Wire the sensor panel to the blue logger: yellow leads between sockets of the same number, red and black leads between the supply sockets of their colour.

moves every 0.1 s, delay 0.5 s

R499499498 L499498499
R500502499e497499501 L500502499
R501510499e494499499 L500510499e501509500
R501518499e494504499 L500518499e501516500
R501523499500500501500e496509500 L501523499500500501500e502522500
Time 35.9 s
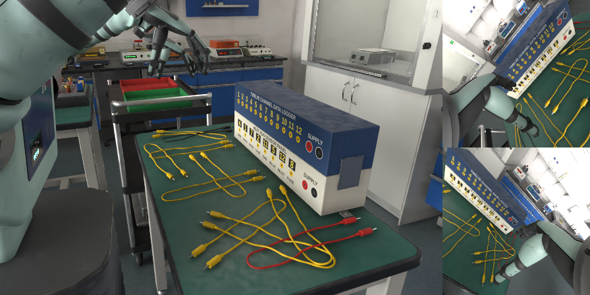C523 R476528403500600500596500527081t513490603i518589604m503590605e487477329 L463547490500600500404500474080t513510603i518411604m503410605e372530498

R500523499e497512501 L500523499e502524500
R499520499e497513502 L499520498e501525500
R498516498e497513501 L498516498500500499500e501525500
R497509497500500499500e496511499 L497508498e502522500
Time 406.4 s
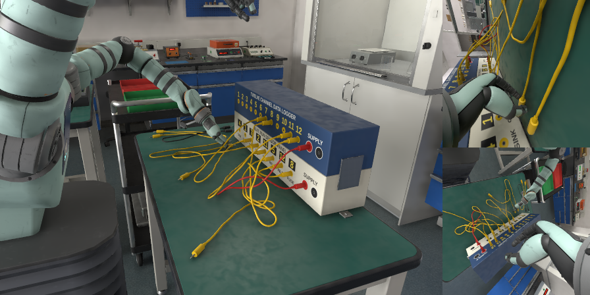C523 R510504422556580480469543585009t513524604i513554605m505537563e458475352 L500614515560576523467498594008t512475605i513446606m505464562e410534535

Lt500495500
L499500499t500495500
Lt500495500i501507500
Lt500495500i501508500
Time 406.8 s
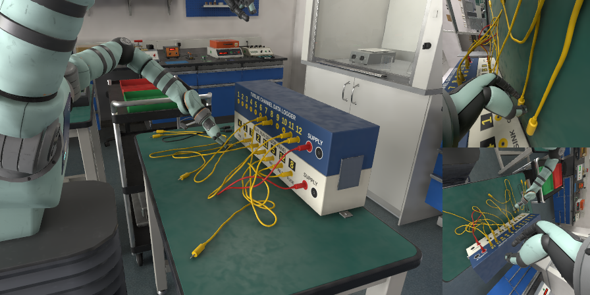C523 R510504422556580480469543585009t513524604i513554605m505537563e458475352 L500614515561576523466499594008t512475605i513446605m505464562e410534536

Lt501497499i501506498
Lt501491496i502511495m500500499
Lt502485494i503516493m500500497
Lt502484494i503518493
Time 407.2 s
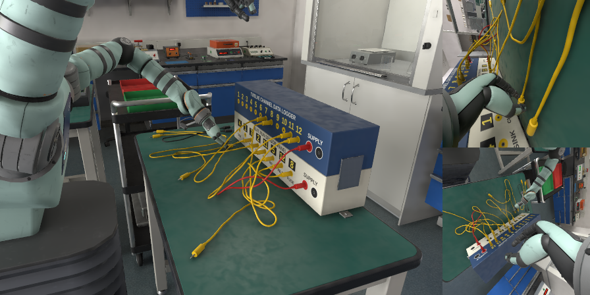C523 R510504422556580480469543585009t513524604i513554605m505537563e458475352 L500614515561576523467499594003t512472605i513447606m505464562e410535536

Li503518493m500500497
Lm500500497
hold
Lm500500497
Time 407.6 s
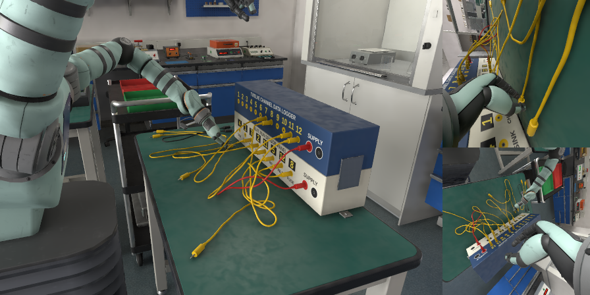C523 R510504422556580480469543585009t513524604i513554605m505537563e458475352 L500614515561576523467499594001t512470605i513449606m505464562e410535536

L499500500
L499496500
L499492500m500500498
L499484499t502487495i503515494
L499476498t501492498i502510497m500499498
L496470495t500493498i501508497
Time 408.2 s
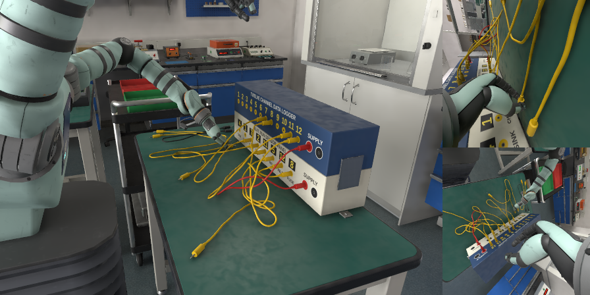C523 R510504422556580480469543585009t513524604i513554605m505537563e458475352 L500614515561576523467499594000t513469604i513449606m506464557e410535536

L494466491
L493463486499500500500
L493460482t501490497i501509497
L496459480498500500500t502489496i502511496
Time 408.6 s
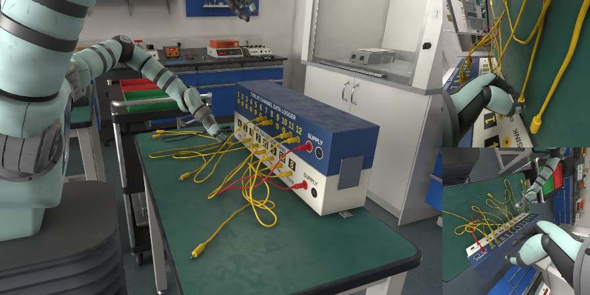C523 R510504422556580479469543585009t513524604i513554605m505537563e458475352 L500611515560576523467498594000t513470604i513450606m506464554e409532535

L500458479497500499500t502487496i502513496
L505460480t502489496i502511496
L509465482498500500500t501492498i501508498
L512477488498500499500t501492497i501509497
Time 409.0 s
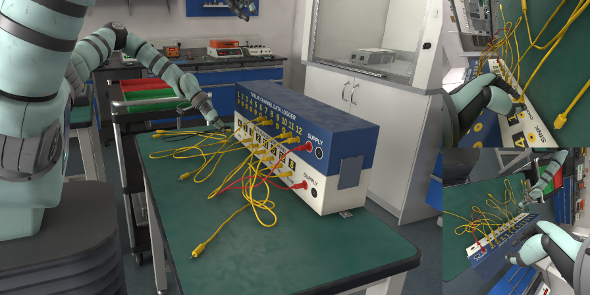C523 R510504422556580480469543585009t513524604i513554605m505537563e458475352 L498597512561576522466499594002t512471605i513450605m506463553e405520533

L514488493499500499500t501490497i502510497
L514500499t501492498i501508498
L513507502
L509506503
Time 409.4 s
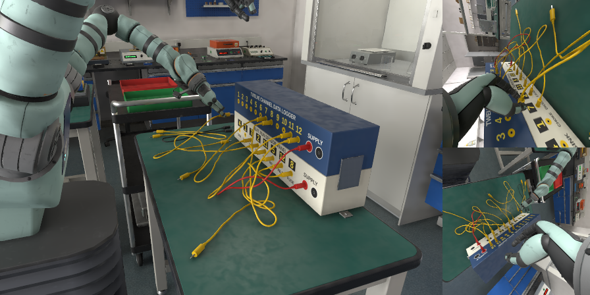C523 R510504422556580479469543585009t513524604i513554605m505537563e458475352 L497579503561576520466502594001t513470604i513450605m506463553e403508528

L505504502
L502501500
hold
hold
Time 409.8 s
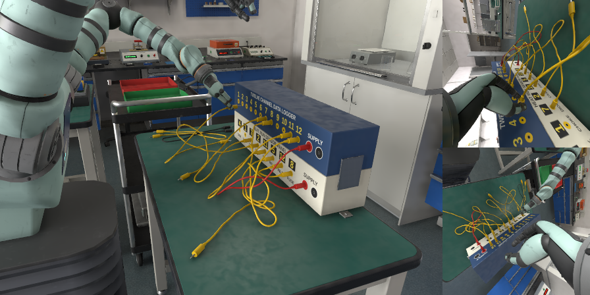C523 R510504422556580480469543585009t513524604i513554605m505537563e458475352 L504574500562577519466504594002t513471604i513450606m506463553e407505525

hold
L502498500499500501500
L504498501499499502500
L507498502499499503500
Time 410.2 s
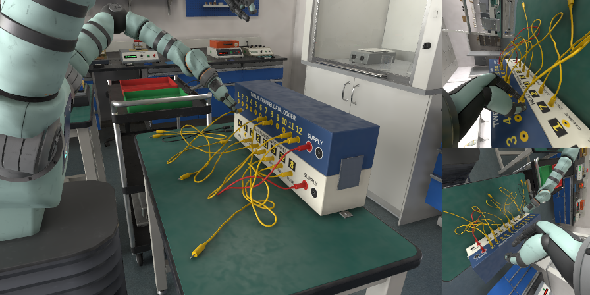C523 R510504422556580480469543585009t513524604i513554605m505537563e458475352 L507577501562576519466504594002t513471605i513450606m506463553e410508526

L509498503499500503500
L508498502
L506498501
L504498501
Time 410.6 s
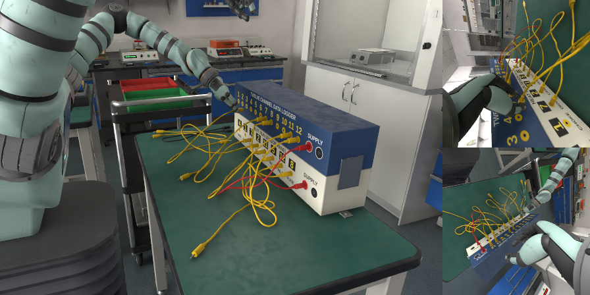C523 R510504422556580480469543585009t513524604i513554605m505537563e458475352 L508576502561577518466505594002t513471605i513450606m506463553e411508526

L502498500
L501498500
Lt500490497i501510497
Lt500489496i502511496
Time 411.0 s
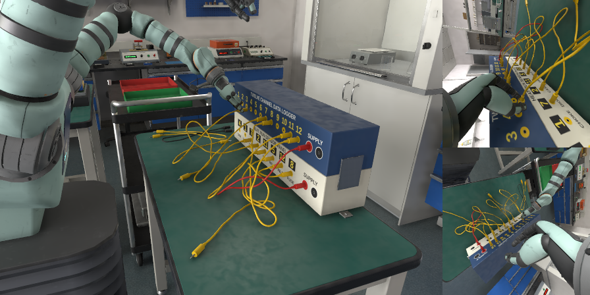C523 R510504422556580480469543585009t513524604i513554605m505537563e458475352 L511577503558579517465505594002t513471605i513450606m506463553e415508524

Lt500487495i502513495
Lt501485494i503515494
L501499500t501483494i503516494
L503499501
